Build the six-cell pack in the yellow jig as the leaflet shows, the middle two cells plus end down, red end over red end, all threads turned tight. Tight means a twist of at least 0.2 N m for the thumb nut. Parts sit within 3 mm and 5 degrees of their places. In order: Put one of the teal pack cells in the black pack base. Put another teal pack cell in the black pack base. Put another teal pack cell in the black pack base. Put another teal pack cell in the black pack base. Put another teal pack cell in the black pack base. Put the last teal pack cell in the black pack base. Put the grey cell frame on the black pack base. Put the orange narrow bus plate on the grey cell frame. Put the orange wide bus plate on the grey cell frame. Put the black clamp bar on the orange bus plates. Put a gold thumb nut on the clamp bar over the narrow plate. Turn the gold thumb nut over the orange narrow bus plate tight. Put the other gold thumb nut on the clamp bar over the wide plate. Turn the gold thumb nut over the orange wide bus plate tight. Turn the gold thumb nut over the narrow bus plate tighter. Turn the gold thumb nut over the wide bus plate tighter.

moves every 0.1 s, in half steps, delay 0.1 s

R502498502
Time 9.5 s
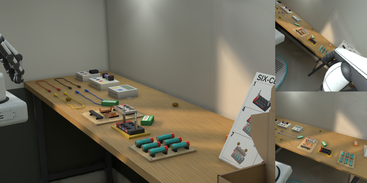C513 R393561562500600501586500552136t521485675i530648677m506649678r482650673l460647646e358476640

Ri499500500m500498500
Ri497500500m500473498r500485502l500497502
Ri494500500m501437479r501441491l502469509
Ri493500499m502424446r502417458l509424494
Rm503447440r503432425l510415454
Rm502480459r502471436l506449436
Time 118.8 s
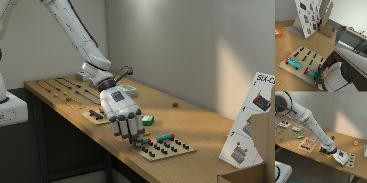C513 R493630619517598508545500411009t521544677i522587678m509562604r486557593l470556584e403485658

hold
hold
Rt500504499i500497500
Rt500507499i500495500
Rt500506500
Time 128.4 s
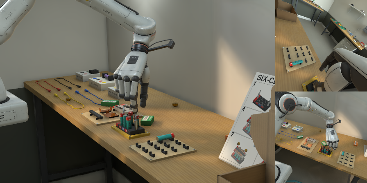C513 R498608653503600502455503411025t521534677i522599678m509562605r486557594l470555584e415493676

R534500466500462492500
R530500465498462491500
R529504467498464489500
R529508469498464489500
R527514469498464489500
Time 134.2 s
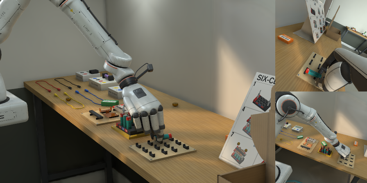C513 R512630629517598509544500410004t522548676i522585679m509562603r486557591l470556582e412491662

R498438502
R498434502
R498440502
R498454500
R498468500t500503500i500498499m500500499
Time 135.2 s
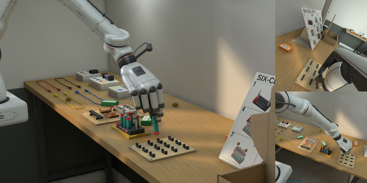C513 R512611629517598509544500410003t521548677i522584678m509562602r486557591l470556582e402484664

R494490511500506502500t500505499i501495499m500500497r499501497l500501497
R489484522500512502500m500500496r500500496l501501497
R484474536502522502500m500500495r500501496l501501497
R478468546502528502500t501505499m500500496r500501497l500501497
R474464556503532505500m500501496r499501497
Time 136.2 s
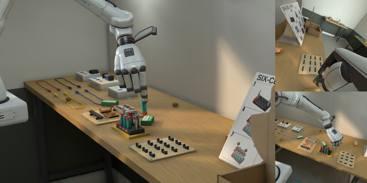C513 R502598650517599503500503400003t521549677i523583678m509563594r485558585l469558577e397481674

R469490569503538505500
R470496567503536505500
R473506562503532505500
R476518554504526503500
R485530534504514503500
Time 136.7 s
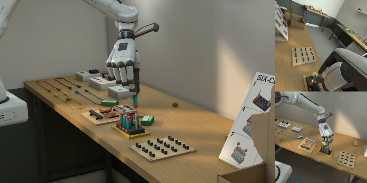C513 R494598667515599499468504405003t521549677i523583678m509563594r485558585l469558577e401483681

R491532514
R497520504
R498506500
hold
Rt501504499i500497499m500499501r500501500l501500500
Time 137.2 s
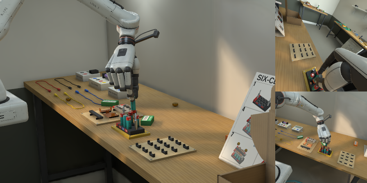C513 R493603670514599500464505407003t521549677i523583678m509563594r485558585l469558577e404486683

hold
Rm500500501r500500501l501500501
R496506499498500500500m500500501
R496520497496500501500
R497536495495500503500
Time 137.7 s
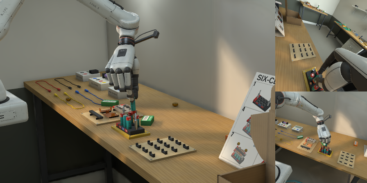C513 R493604670514599499464504407003t522549677i522584678m509562596r486558586l469558577e404486683

R498548498
R498548500
R498534500
R498522500
R498518500
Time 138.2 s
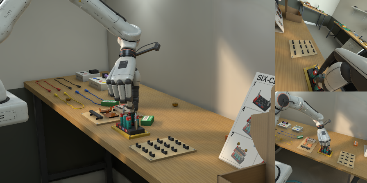C513 R493615670512599497464502407003t522549677i522584678m509562596r486558586l469558578e410490685

R498514500
hold
hold
R498498498
hold
hold
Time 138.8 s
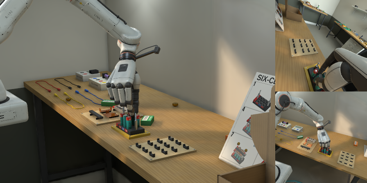C513 R493618670512599497464502407003t522549677i522584678m509562596r486558586l469558578e411492685

Rt500503499i500497499
Rt500501500i500499500
Rt500499500i500501500
Rt500499500i500501500
Rt500498500i500502500
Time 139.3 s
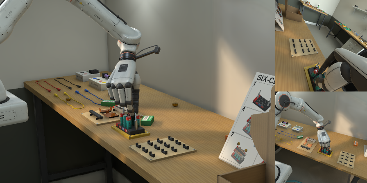C513 R493618669512599497464502407004t522548677i522585678m509562596r486558586l469558578e411492685

Rt500497500i499503500
Ri499503500
Rt500499500i499503500
R498496500i500502500
Ri500501500m500500501r500500501l500500501
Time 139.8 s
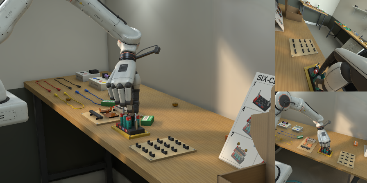C513 R493618669512599497464502407009t521545677i522588678m510562596r486558586l469558578e411492685

R498490500t500498500i500502500m500500503r500500503l500500502
R498474500t500492500i499507500m500498505r500498504
R497458504t500498500i500502500m499498505r500498504l500500502
R494460519500494500500t500495500i500505500m499500503r500500503l500500502
R492474537500486502500t500491500i500509500m499501503r500500503l500500502
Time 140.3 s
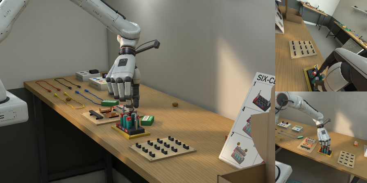C513 R493612670513599497465502406014t521541677i522592678m509561602r486556590l469558580e409490685

R490482547497482504500t500485500i499515500m500501503r500500503l500500502
R489484551497482504500t500483500i499517500r500500502l501499502
R490490555499482504500t500483500i500517500
R490496557499480504500t500483500i500516500l501499501
R490500559499478504500t500483500i500517500l501499501
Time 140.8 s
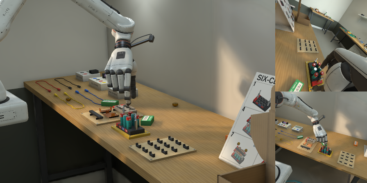C513 R490608684510600498481499402050t521518677i521616678m509562605r486557594l469557583e404487689

R488498559500478502500t500483500i500517500
R488498559502480502500t500483500i500516500l500499501
R488498559501480504500t500487500i500513499
R490500557499478504500t500491499i500508499
R490500557499478504500
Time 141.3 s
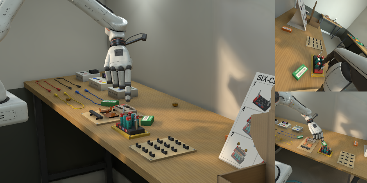C513 R488608700507600498501498400089t521491677i521642678m509562605r486557594l469555584e401487695

R490502557501478504500
R490502555502480502500
R489508553502480502500
R489514551502478502500
R493520545502480502500
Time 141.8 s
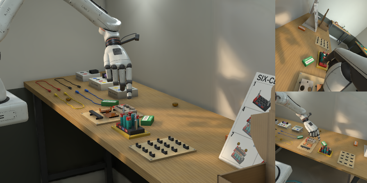C513 R485610716504600499521498402093t521489676i521644678m509562605r486557594l469555585e399487701

R494524540502480502500
R495530536502480502500
R494532529502482502500
R495528523502486502500
R496522518502490502500
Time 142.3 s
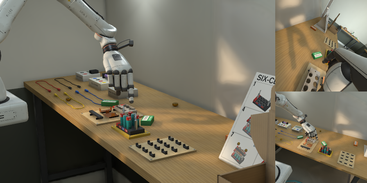C513 R484618726501600499538499408093t521489676i521644678m509562605r486557594l469555585e400490706

R498518512502492500500
R498514510502492500500
R497508505
hold
hold
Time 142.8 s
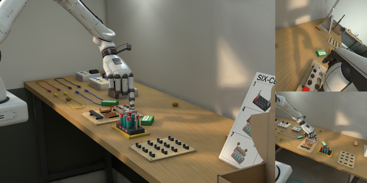C513 R483622729500600500544500410093t521489676i521644678m509562605r486557594l469555585e401492708

hold
hold
hold
R501498496
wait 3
R499512496
R497524495
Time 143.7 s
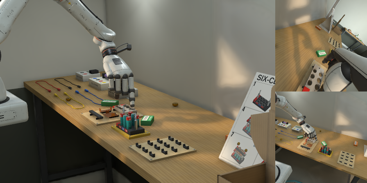C513 R483622729500600500544500410093t521489676i521644678m509562605r486557594l469555585e401492707

R497530495
R498526498
R498524498500498500500
R498522498
R498512498
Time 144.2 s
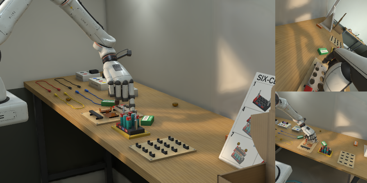C513 R483629728500600500544500410093t521489676i521644678m509562605r486557594l469555585e403495709

hold
R498498498
Rt500504501i500498501
Rt500505500i500495500
Rt500502501i500497501
Rt500505501i500496501m500500499r500500499l501500499
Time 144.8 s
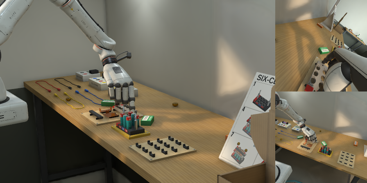C513 R483631728500600500545500411088t521492677i521641678m509562605r486557594l469555585e404495710

Rt500502500i500498500m500500501r500501500l501500500
Ri500497499r500500501
Rt500501499i500499499m500500501r500500501
R500500500t500503500i500497500
Rt500503500i500495500
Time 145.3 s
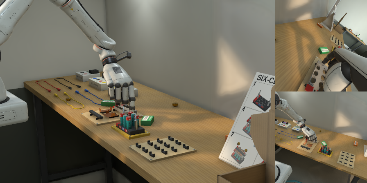C513 R483631728500600500545500411083t521495677i521637678m509562606r486557594l470555584e404495710

Rt500499500i500499500
R498498498t500504501i500496501m500500498r500500499l500500499
Rt500510502i500492502m500499495r500500496l500500497
Rt500514502i500488502l501500496
Rm500500495r500500496l501501496
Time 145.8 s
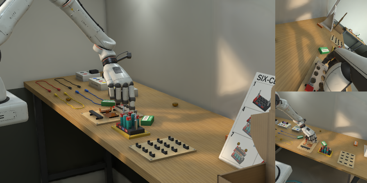C513 R483631728500600500545500411080t521497677i521635678m509562605r486557594l470555584e404495710

Rm500500495r500500496l501501496
Ri501488501m500500496r500500496l501501496
Rm500500496r500501496l500501497
Rt501512501m500500496r500501496l500501497
Rm500500496r499501496l500501497
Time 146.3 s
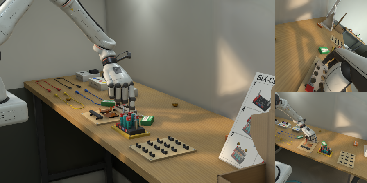C513 R483631728500600500545500411078t521498677i521634678m509561596r486557586l470557577e404495710

R498496498m500501496r499501496l500501497
R499480496
R498462489m500502498r500502498l500501498
R499446467
R498442442
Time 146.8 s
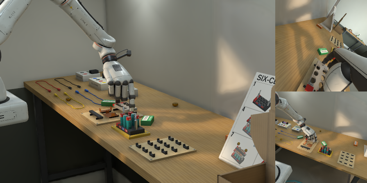C513 R483627728500600500545500411079t521498677i522634678m509563590r486558581l469559573e402493708

R498438424m500501499r499502499
R498442414
R497454407
R496466401
R497480397
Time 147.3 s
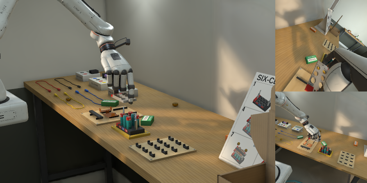C513 R482613708500600501545501411080t521498677i522634678m509564589r485561580l469559572e394482694

R497490395498500498500
R496496395
R496498395
R496498401
R498500414
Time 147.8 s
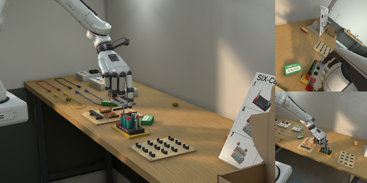C513 R482610682500600501545501411080t521498677i522634678m509564589r485561580l469559572e388477682

R497506436
R499510457
R498508479
hold
hold
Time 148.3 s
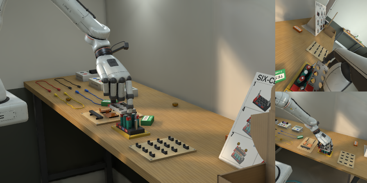C513 R481612664500600501545501411080t521498677i522634678m509564589r485561580l469559572e387476678

R500498500
R502498500
R515500507
R528502514
R533504517
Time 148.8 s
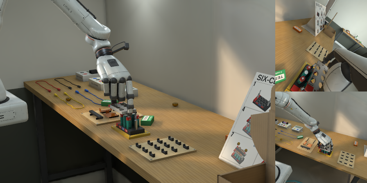C513 R483612665501600500545500411080t521498677i522634678m509564589r485561580l469559572e388477678

R529504516
R516502510500498498500
R505502503
R498504500
R498506500
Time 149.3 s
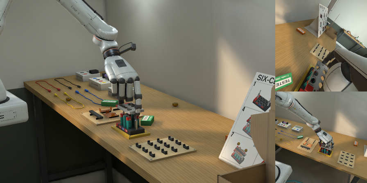C513 R489613668501600500546500411080t521498677i522634678m509564589r485561580l469559572e394479680

R498506500
R498506500
hold
hold
hold
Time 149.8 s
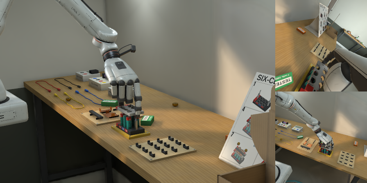C513 R489615668501600500546500411080t521498677i522634678m509564589r485561580l469559572e394480680

R498506498
R498516500
R498518500
R500516500
R500512500
